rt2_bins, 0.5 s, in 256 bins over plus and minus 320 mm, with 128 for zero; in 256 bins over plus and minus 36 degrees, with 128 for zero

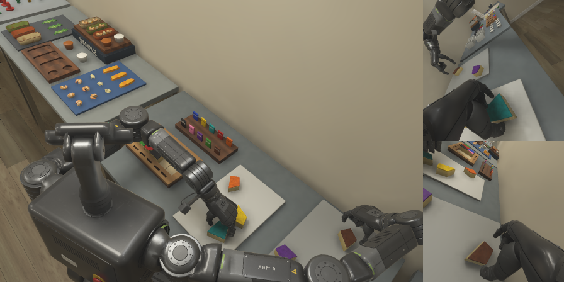R 444 -620 79, 0 0 -100, 63 78 0, 48, tips 15 4 125, 15 90 125, 6 44 74, -10 41 66, -22 39 60. L 255 -237 45, 0 0 -100, 4 100 0, 39, tips 15 -10 124, 15 -85 126, 6 -43 74, -10 -40 66, -21 -39 60. Base. Camera -225 -393 986, 63 28 -73, 47 -88 6

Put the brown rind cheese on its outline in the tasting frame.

0 128 128 128 128 128 128 127 128 128 128 128 128 128 128 128 128 128 128 128 128 128 128 128 128 128 128 128 128 174 128 126 128 128 131 128 128 128 128 128 128 128 128 128 128 128 128 128
